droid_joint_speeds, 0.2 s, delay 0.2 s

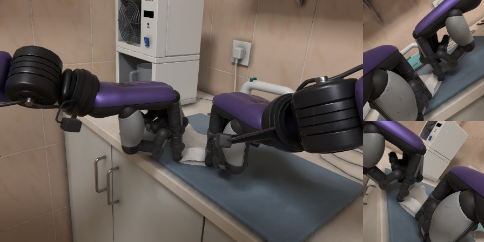R joints -53 121 41 126 10 -34 104, 784 -301 873, 36 22 -91, 87 26 41, 0, tips 37 77 141, 30 84 218, 11 76 130, -17 70 116, -39 68 105. L joints 84 18 -88 97 -143 34 -129, 797 -211 873, 24 -41 -88, -56 68 -47, 0, tips 36 -77 140, 30 -83 218, 11 -76 130, -18 -70 116, -39 -68 105. Torso joints 341. Camera 169 -256 1204, 93 5 -37, 8 -99 7

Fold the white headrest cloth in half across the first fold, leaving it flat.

[0.00, 0.00, 0.00, 0.00, 0.00, 0.00, 0.00, 1.00, 0.000, 0.000, 0.000, 0.000, 0.000, 0.000, 0.000, 0.000, 0.000, 0.000, 0.000, 0.000, 0.000, 0.000, 0.000, 0.00, 0.00, 0.00, 0.00, 0.00, 0.00, 0.00, 1.00, 0.000, 0.000, 0.000, 0.000, 0.000, 0.000, 0.000, 0.000, 0.000, 0.000, 0.000, 0.000, 0.000, 0.000, 0.000, 0.000]
